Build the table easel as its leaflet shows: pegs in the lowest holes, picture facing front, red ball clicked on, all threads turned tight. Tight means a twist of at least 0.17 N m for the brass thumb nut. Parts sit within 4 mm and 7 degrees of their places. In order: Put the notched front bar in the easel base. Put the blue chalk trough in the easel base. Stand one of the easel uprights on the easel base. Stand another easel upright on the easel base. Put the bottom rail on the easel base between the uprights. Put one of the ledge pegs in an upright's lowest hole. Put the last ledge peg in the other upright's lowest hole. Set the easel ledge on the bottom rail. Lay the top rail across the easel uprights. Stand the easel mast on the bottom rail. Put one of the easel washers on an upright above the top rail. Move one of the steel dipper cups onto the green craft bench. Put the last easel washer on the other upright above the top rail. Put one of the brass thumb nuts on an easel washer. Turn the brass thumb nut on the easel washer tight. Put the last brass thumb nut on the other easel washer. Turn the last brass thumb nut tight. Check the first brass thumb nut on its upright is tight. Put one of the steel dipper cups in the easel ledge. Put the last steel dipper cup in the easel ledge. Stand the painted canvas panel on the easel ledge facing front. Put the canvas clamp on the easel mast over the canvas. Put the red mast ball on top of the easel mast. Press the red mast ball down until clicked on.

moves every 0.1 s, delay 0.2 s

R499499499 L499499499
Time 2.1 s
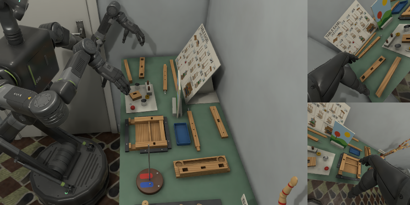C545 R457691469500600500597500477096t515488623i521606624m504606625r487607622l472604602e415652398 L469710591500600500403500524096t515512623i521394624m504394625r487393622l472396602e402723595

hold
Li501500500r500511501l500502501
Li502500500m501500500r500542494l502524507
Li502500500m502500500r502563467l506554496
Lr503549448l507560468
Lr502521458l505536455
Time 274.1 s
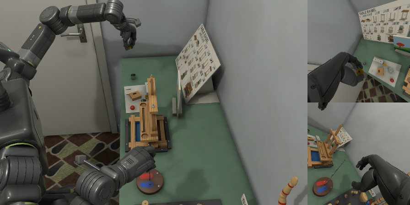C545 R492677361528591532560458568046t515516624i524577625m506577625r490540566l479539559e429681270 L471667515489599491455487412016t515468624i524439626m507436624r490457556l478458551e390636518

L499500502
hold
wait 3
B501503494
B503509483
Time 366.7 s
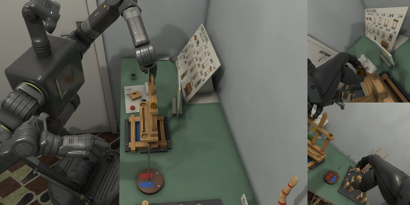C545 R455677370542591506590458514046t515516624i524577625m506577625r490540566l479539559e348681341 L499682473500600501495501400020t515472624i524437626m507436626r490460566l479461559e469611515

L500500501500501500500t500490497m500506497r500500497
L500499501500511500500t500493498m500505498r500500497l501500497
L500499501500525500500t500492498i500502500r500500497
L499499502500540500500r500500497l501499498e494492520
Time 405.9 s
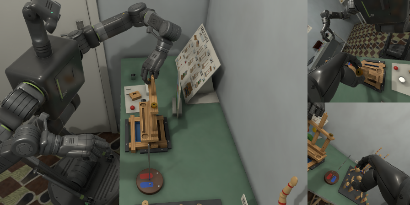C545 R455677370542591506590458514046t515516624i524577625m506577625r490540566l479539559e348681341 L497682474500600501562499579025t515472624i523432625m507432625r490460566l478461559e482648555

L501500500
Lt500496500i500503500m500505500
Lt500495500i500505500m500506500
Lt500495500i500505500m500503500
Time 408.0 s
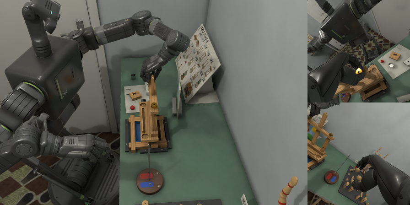C545 R455677370542591506590458514046t515516624i524577625m506577625r490540566l479539559e348680341 L498682474500600500600500505010t520465623i524442624m504437625r490459557l478459552e488649537

Lt494472487r500498499l500499499
L500499500t493473487
L500499499t493474488i498510496m502518492
hold
L500499500t492475489m502517492
Lt491475489i498509497m501516493
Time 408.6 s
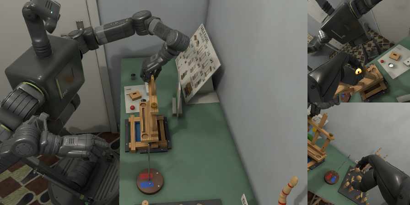C545 R455677370542591506590458514046t515516624i524577625m506577625r490540566l479539559e348681341 L498682474500600500600500505010t519465623i523442624m504437625r490457556l478458551e488649536

Lt490475489i498508497
Lt490476489m500515493
hold
hold
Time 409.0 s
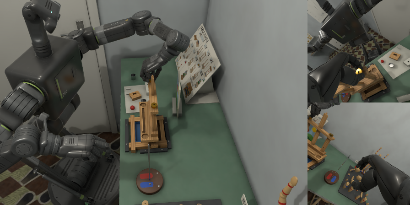C545 R455677370542591506590458514046t515516624i524577625m506577625r490540566l479539559e348681341 L498682474500600500600500505012t518466624i524442624m506436626r490457556l478458551e488648536

Lm500518492
Lt491475489
Lt496478491i499507497m499517493
Lt496489496i499503499m499508497
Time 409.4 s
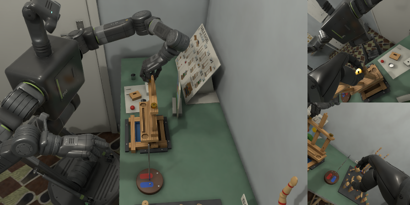C545 R455677370542591506590458514046t515516624i524577625m506577625r490540566l479539559e348681341 L498682474500600500600500505012t517466624i523442624m506436626r490457556l478458551e488648536

Lt501500500i500499500m499500500
Lt500501500i500498500m501499500
Lt500501500i500498500m501498500
Lt499502500i500498500m501498500
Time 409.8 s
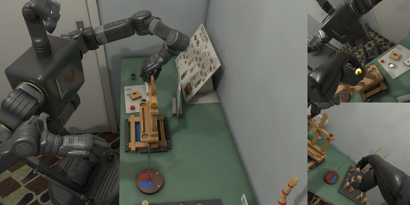C545 R455677370542591506590458514046t515516624i524577625m506577625r490540566l479539559e348681341 L498682474500600500600500505013t517467624i524442624m505435626r490457556l478458551e488648536

Lt499504499i500496500m500497499
Lt498509500i500491501m500494499r500502503l501502503
Lt498507501i499490501m500496500r500503504l501503504
Lt498504501i499491501m500499500r500502507l500501504
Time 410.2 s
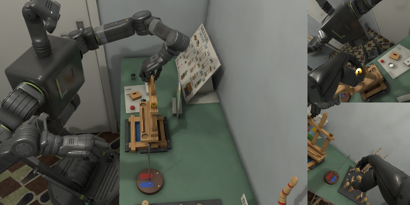C545 R455677370542591506590458514046t515516624i524577625m506577625r490540566l479539559e348681341 L498682473500600500600500505021t517471623i524437624m506431626r490457556l478458551e488648536

Li500498500m500502500l500501503
L500499501499493500500i500501500r500501503
L500499500499484500500r500500502l500500502e497498513
L499499500499477500500r500500502l501500502
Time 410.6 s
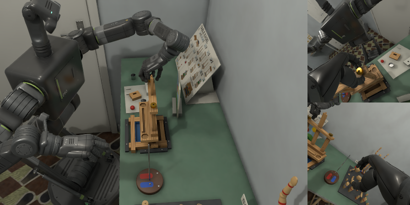C545 R455677370542591506590458514046t515516624i524577625m506577625r490540566l479539559e348681341 L498682473500600500600500505033t515476624i524428625m506429625r490460563l478460556e488648536

L499499500500475500500t500499500i500501500m500501500r500500502l501500503
L499499500500467500500t500498500e492498528
L500499500500459500500t500490498i500504499m500505498r500500499l500500501
L499499501499465500500t500498500i500503500m500502500r500500501l500500501
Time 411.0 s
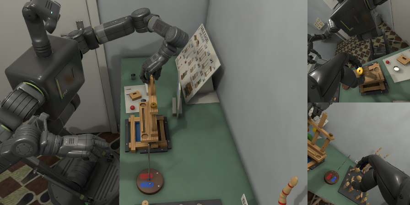C545 R455677370542591506590458514046t515516624i524577625m506577625r490540566l479539559e348680341 L498682473500600500594500535031t515476624i523430625m506430625r490460565l479461559e487648542

L499499502499482500500t500493498i500504499m500504499r500500499l500500499
Lt500504501i500500501m500499501r500499500l501500500
Lt500502501m500500501
Lt500504501i500498501m500504501r500500501l500500501
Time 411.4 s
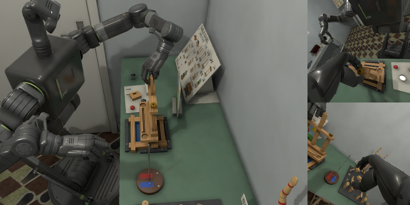C545 R455677370542591506590458514046t515516624i524577625m506577625r490540566l479539559e348681341 L497682473500600500574500567021t515470623i523434625m506434625r490460565l479461559e484648553

Li500499500m500505500
Lt500501500m500506500
Lt500496499i500503499m500502499
Lt501482495i499510497m499507496r500500498l500500498
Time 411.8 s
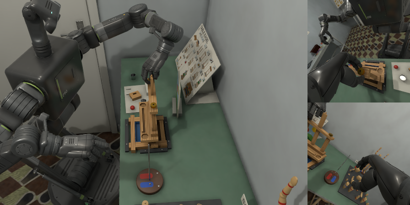C545 R455677370542591506590458514046t515516624i524577625m506577625r490540566l479539559e348681341 L498682473500600500574500567024t515474624i523432626m506437626r490460566l479461560e484648553

Lt503470489i498516495m499513493r500500497l501500497
Lr500500497
Lt502479493i499511497m500511496r500500497l501499497
L500499501500503500500m500511495r500500497
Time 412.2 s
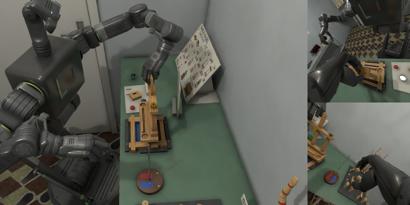C545 R455677370542591506590458514046t515516624i524577625m506577625r490540566l479539559e348681341 L498682473500600500574500567015t515468623i523436625m506439624r490460564l479461557e484648553

L500499501500508500500t503478492i499512497r500500497l500500498
L500499502500515500500i498513496r500500497l500500498
L500499502500521500500t502475490i498515495m499513494l500500498e506499482
L501500503500525500500t502472487i497517494m499514493r500499497l500499498
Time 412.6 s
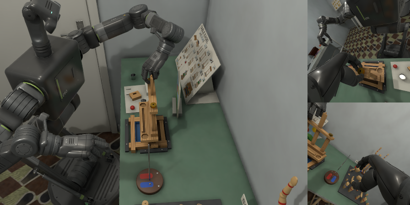C545 R455677370542591506590458514046t515516624i524577625m506577625r490540566l479539559e348681341 L498682473500600500578500562015t516467623i524436625m506439625r490460560l479460555e484648552

L501499503500526500500t501470486i497518493m500514493l500499498
L500499503500526500500
L500499503500526500500t498471487i498519493r499499499l500499499e504498479
L500499502500523500500t495471487m499512494
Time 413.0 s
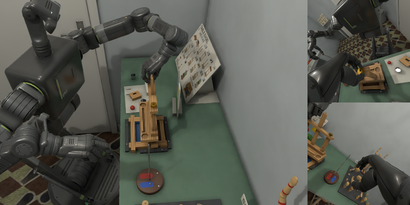C545 R455677370542591506590458514046t515516624i524577625m506577625r490540566l479539559e348680341 L498682473500600500594500534013t520466623i523435625m506441624r490459557l478459552e487648544

L500499502501517500500
L499499502501511500500t492472487r500498499
L499499502500505499500
Lt490473487
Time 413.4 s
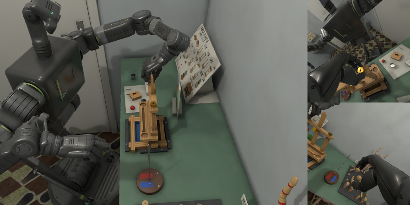C545 R455677370542591506590458514046t515516624i524577625m506577625r490540566l479539559e348681341 L498682473500600500600500507011t523465623i525435625m505443624r490458556l478458551e488648537

hold
hold
Lt489473487
hold
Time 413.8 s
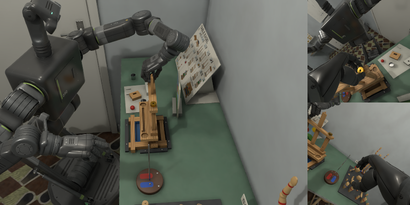C545 R455677370542591506590458514046t515516624i524577625m506577625r490540566l479539559e348681341 L498682473501600500600500505011t523465623i525435625m504443624r490457556l478458551e488648536

Lt488473487
hold
Lt487473487
hold
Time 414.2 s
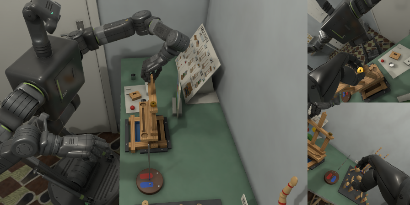C545 R455677370542591506590458514046t515516624i524577625m506577625r490540566l479539559e348681341 L498682473500600500600500505012t522465623i525435625m504443624r490457556l478458551e488648536

hold
hold
Lt487473486
hold
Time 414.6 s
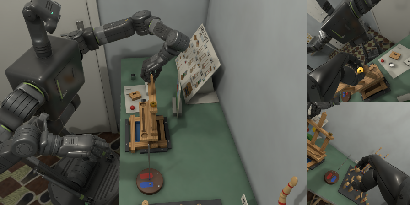C545 R455677370542591506590458514046t515516624i524577625m506577625r490540566l479539559e348681341 L498682473501600500600500505012t520465623i525435625m504442624r490457556l478458551e488648536

hold
hold
Lt498473488i496521492m501514494
Lt516480492i497514495m500511495
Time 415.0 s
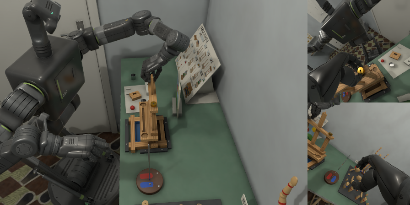C545 R455677370542591506590458514046t515516624i524577625m506577625r490540566l479539559e348681341 L498682473500600500600500505005t504461620i525438625m505444623r490457556l478458551e488648536

Lt515485495i498506498
Lt513487496i499503500
Lt510490497m500514494
Lt508498500i500499501m501509496r500501502l501501501
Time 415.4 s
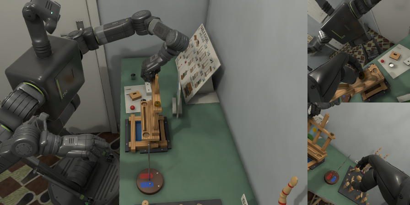C545 R455677370542591506590458514046t515516624i524577625m506577625r490540566l479539559e348681341 L498682473501600500600499504000t508449617i522451621m505443625r490457556l478458551e488648536

Lt506514505i501489503m501498499r500501504l501501504
Lt504525506i502482503m501489499r500503507l500501505
Lt504527507i502483503m500488500r500502507l500501504
Lt505527506i500490501r500501505
Lt505523503i500496500l500500502
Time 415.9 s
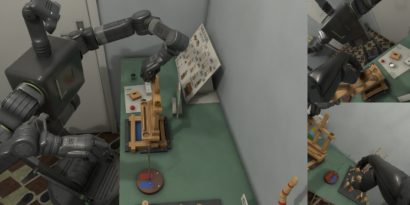C545 R455677370542591506590458514046t515516624i524577625m506577625r490540566l479539559e348681341 L497682473501600500600499504000t512455619i523440624m506439625r490459560l479459555e488648536

Lt506518501r500500502l500500502
hold
hold
L502503502500499501500t505506501
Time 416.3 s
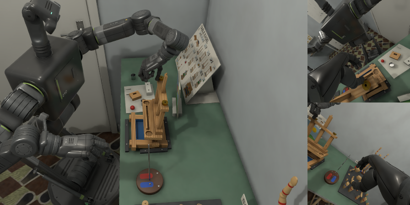C545 R455677370542591506590458514046t515516624i524577625m506577625r490540566l479539559e348681341 L498681473501600500600499504033t513479624i524430625m506430625r490460565l478460558e488648536

L502503503500494501500t505504501l501501501
L501503504500488501500t505502501
L501503505500484501500t505501501
L501503505500483501500t505501501
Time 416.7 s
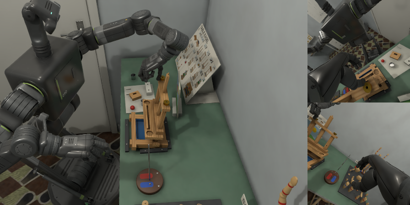C545 R454677370542591506590458514046t515516624i524577625m506577625r490540566l479539559e348681341 L498681473501600499600499506037t514482624i524430625m506430625r490460566l478460559e488648536

L501503505500483501500t505500501e496498516
L501503505500482501500t503500501i500501501m500502500
L501503505500472501500t500498500i500501500
L501503504500463501500t500488497i499506499m500507498r500499498l500500499
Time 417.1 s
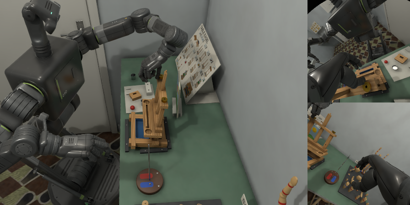C545 R455677370542591506590458514046t515516624i524577625m506577625r490540566l479539559e348681341 L497681474501600500597499526033t516479625i524430625m506430625r490460566l479461559e487648542

L501503503499469501500t501480494i499511497m500511496r500500497l500500497
L501502502499484501500t503473489i498515495m500515494r500500497
Lt502475489i498514495m499513495r500500497l501499497
L501499499i499510497m499514495r500500497
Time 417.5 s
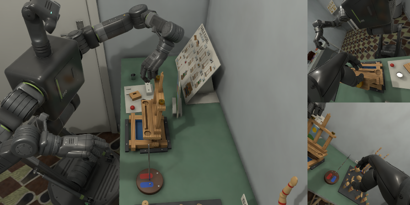C545 R455677370542591506590458514046t515516624i524577625m506577625r490540566l479539559e348680341 L497682475501600501579499561012t517464622i523436624m506438623r490460565l479461558e484648552

L502499500500501500500t501488494i499510497r500500497l501499498
L502499502500505500500t502488494i498512496m500510496r500500497l500500498
L502500502500510500500t502487494i498513496m500510496r500500497l500500498e502497492
L502500502500518500500t502488494r500499497l500500498
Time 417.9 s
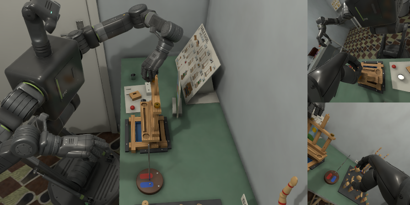C545 R455677370542591506590458514046t515516624i524577625m506577625r490540566l479539559e348681341 L497682474500600500578500563000t517449617i523443623m506446622r490460561l479460555e484648553

L502499501500521500500t501490496i499512496m499509497l500499498
L502499501500515500500t498515507i501498502m500495504r500500503l500500502
L502500501500507500500m500493504r500501509l500501507
hold
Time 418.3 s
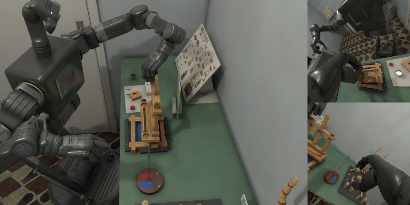C545 R455677370542591506590458514046t515516624i524577625m506577625r490540566l479539559e348681341 L497682474500600500589500547000t517449618i523444624m506447622r490459558l479459552e485648548

Lt497512503m500498500r499499504l500501504
Lt497511503
L501500501t497511503
L501500501t497510502
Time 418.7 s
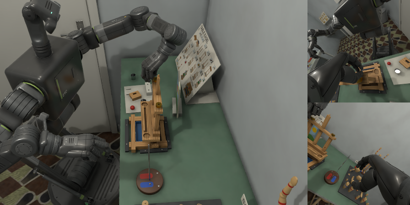C545 R455677370542591506589458514046t515516624i524577625m506577625r490540566l479539559e348681341 L497682474500600500591500541003t517459623i524441626m506441626r490460566l479461559e486648546

Lt497509501
hold
Lt497506501
hold
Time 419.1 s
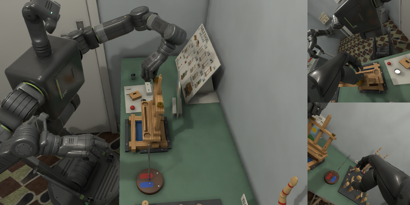C545 R455677370542591506590458514046t515516624i524577625m506577625r490540566l479539559e348681341 L497682474500600500591500541009t516466625i524441626m506442625r490459566l478461559e486648546

Lt497504501
Lt498503501
hold
hold
Lt498503500
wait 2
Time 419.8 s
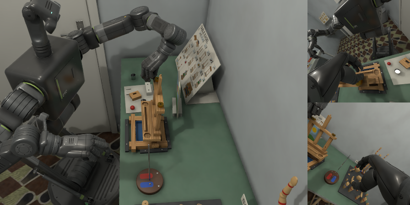C545 R455677370542591506590458514046t515516624i524577625m506577625r490540566l479539559e348681341 L497682474500600500591500541009t515465625i524441626m506442625r490459566l478461559e486648546

hold
Lt497503501
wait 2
L501498500t497503500
L501496500
L501495500
L502494501
L501494501
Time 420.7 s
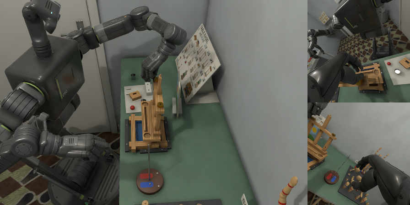C545 R455677370542591506590458514046t515516624i524577625m506577625r490540566l479539559e348681341 L497681474500600500591500541008t515465624i524441626m506442625r490459566l478461559e486648546

L501494501
L501494500
L502494500
hold
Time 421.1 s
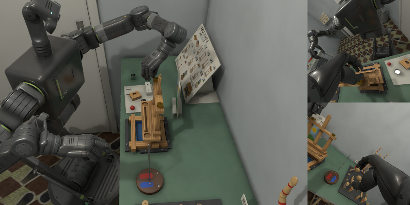C545 R455677370542591506590458514046t515516624i524577625m506577625r490540566l479539559e348681341 L497680474500600500591500541008t515465624i524441626m506442625r490459566l478461559e486647546

L501498501t498502501
Lt501498500
Lt502497500
hold
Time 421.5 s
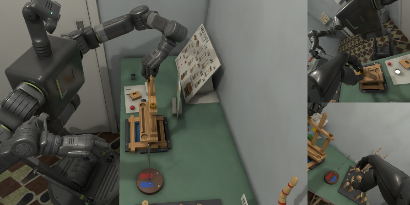C545 R455677370542591506590458514046t515516624i524577625m506577625r490540566l479539559e348681341 L497678474500600500591500541011t513468625i524441626m506442625r490459566l478461559e486647545

hold
hold
L500500502
hold
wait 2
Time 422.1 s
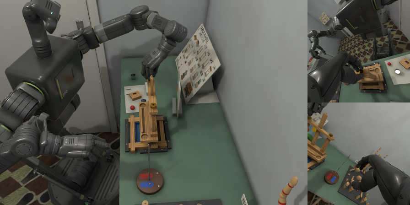C545 R455677370542591506590458514046t515516624i524577625m506577625r490540566l479539559e348681341 L497678474500600500591500541008t514465625i524441626m506442625r490459566l478461559e486647546

L500494501t501503500i500498500m500498500
L500489501t501502500
L501487500t500503500i500497500m500497500
L502491500
L503500499t500507500i500494500m500493500
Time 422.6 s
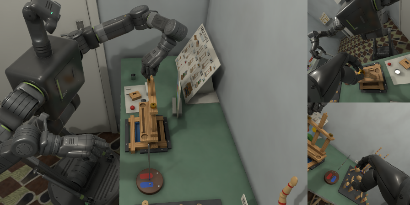C545 R455677370542591506590458514046t515516624i524577625m506577625r490540566l479539559e348681341 L497676474500600500591500541011t515466625i524440626m506440625r490459566l478461559e486646545

L503508498t500511500i500489500m500489500
L503509499t500510500i500490500m500490500
hold
hold
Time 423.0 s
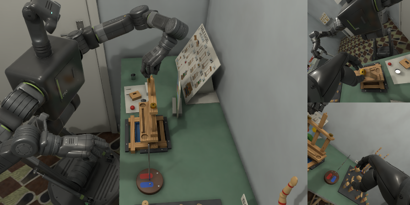C545 R455677370542591506590458514046t515516624i524577625m506577625r490540566l479539559e348681341 L498676474500600500591500541025t515473625i524433626m506433625r490459566l478461559e486646544

hold
hold
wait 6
L498504500
L496508499e500500501
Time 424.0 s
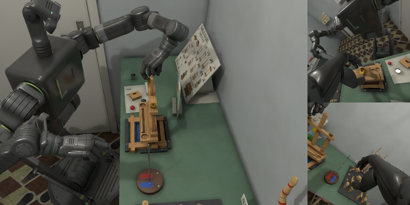C545 R455677370542591506590458514046t515516624i524577625m506577625r490540566l479539559e348681341 L499677473500600500591500541037t515479625i524427626m506427625r490459566l478461559e486647544

L497510499
L498508500
L500508500
L500507501
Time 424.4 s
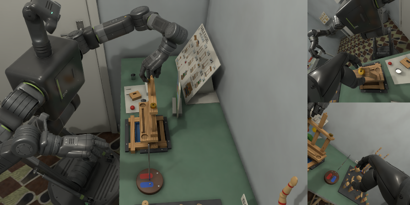C545 R455677370542591506590458514046t515516624i524577625m506577625r490540566l479539559e348681341 L498680473500600500591500541037t515479625i524427626m506427625r490459566l478461559e486647544

L500505501
hold
hold
Lt500495500i500504500m500503500
